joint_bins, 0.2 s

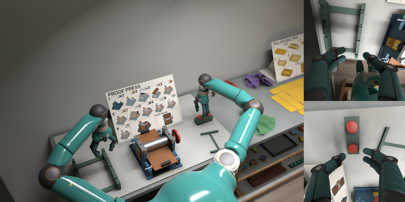R joints 125 98 -92 87 -74 92 22, 507 -466 98, 1 0 -100, -99 11 -1, 42, tips 0 -30 145, 12 29 147, -12 29 146. L joints 139 71 -79 103 -61 101 -29, 458 167 202, 0 0 -100, -6 -100 0, 42, tips 0 30 145, 12 -29 147, -12 -29 147. Torso joints 376. Base. Camera -372 443 1177, 65 -42 -63, -54 -84 0

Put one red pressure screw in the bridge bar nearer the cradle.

127 127 119 125 129 119 123 81 128 130 128 128 127 128 128 126 128 128 128 128 128 128 128 128 84 128 128 128 128 128 128 128 128 128 128 128 128 128
